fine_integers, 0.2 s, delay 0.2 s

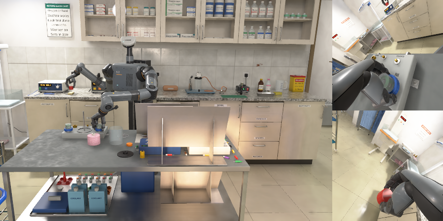R 87 -677 223, 0 0 -100, 45 -90 0, 32, tips 17 21 123, 26 70 125, 6 69 125, -14 43 57. L 604 119 63, 1 0 -100, 11 99 0, 49, tips 16 -15 123, 27 -81 125, 6 -80 125, -13 -41 58. Base. Camera 2040 1395 656, -86 -45 -24, -47 89 2
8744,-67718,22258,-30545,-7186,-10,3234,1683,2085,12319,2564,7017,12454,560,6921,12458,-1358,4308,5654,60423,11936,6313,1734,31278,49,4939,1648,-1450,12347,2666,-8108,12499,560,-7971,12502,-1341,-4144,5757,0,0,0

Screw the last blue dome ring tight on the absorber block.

8696,-67726,22274,-30542,-7184,-18,1772,1745,3476,12024,2560,6394,12303,560,6141,12190,-1342,4249,5605,60368,11973,6277,13736,28201,64,3452,1763,-2954,12146,2566,-7289,12442,560,-6959,12339,-1326,-4127,5762,5,0,0
